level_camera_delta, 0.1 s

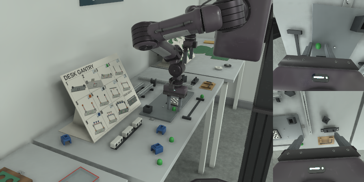R 327 449 1593, 0 100 -1, 46 1 89, 110. L 200 594 1204, 0 100 0, -89 0 46, 43. Base. Camera 1399, 1 39 92, 100 -2 0

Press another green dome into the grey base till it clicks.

R500500500 L500491499500500500500 B500500500
